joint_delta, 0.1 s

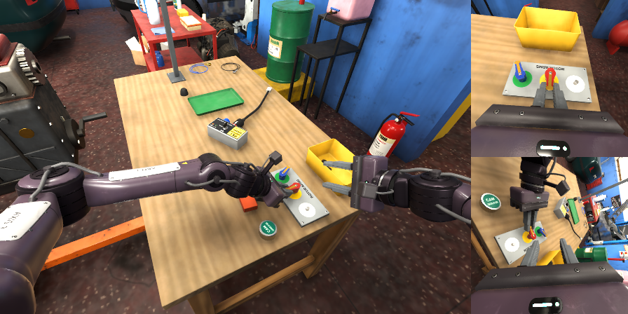R joints 78 73 -91 119 -23 -3 -168, 542 -133 183, 56 63 -53, 60 13 79, 42. L joints 61 33 -84 92 -26 -18 -108, 577 -48 49, 47 -61 -64, -79 -61 0, 14. Torso joints 686. Camera 135 15 619, 69 14 -71, 20 -98 0

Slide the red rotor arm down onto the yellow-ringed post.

L496499497495506501495486
